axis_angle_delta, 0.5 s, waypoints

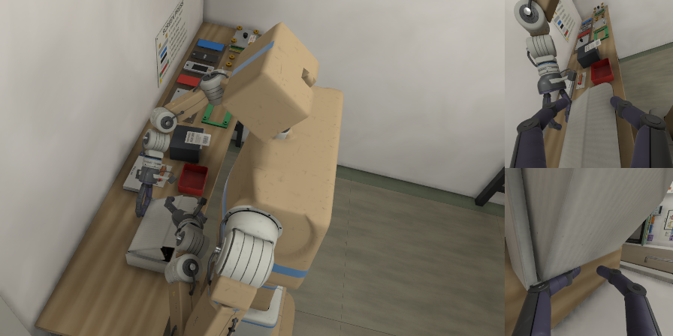R 385 -31 78, -3 77 -64, 0 64 77, 24, tips 0 -21 146, 0 20 146. L 241 -30 181, 34 -79 -51, -90 -10 -43, 65, tips 0 41 146, 0 -40 146. Base. Camera 18 675 1242, 4 -65 -76, -97 -21 13

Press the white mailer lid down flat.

right position: -0.2 0.0 0.0; rotation: -0.20 0.96 0.22 0.1; gripper: 2.4; thumb: 0.0 0.0 0.0; index: 0.0 0.0 0.0
left position: 0.5 0.1 -2.0; rotation: -0.10 -0.99 -0.03 6.1; gripper: 5.3; thumb: 0.0 -0.1 0.0; index: 0.0 -0.1 0.0
base: 0.0 0.0 0.0
